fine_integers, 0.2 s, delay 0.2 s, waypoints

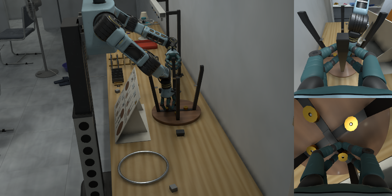R 397 10 47, 7 -6 -100, -65 -76 -1, 0, tips 19 -8 127, 19 4 126, -19 18 131, -19 -19 131. L 461 160 251, -14 -93 -34, -99 15 0, 14, tips 18 14 130, 19 -16 130, -19 -16 130, -19 15 130. Base. Camera 62 -1725 1025, 10 88 -46, 99 -14 -5
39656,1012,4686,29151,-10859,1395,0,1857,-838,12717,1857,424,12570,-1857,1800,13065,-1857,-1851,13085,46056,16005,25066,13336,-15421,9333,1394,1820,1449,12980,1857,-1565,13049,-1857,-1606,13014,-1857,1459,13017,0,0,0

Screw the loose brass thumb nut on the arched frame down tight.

39429,843,4686,28569,-11993,1419,2271,1857,-1962,13135,1857,2015,13082,-1857,1910,13068,-1857,-1951,13085,45961,16058,25160,13327,-15403,9341,0,1819,518,12626,1857,221,12291,-1857,184,12223,-1857,-255,12261,-6,-19,-1
